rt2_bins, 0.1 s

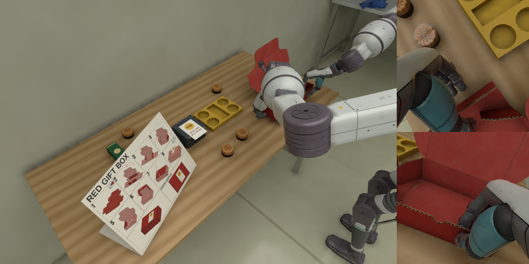R 589 -49 835, 0 26 -96, 100 2 1, 0, tips 22 51 151, 30 68 153, 7 69 153. L 668 209 864, 6 -63 -77, -10 -77 63, 54, tips 22 -23 153, 30 -97 155, 6 -98 155. Base. Camera 188 1099 1697, 52 -46 -72, -69 -72 -4

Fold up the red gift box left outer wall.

0 128 128 128 128 128 128 255 128 128 128 128 128 128 128 128 128 130 129 124 131 130 130 153 128 127 128 128 129 128 128 129 128 128 128 128
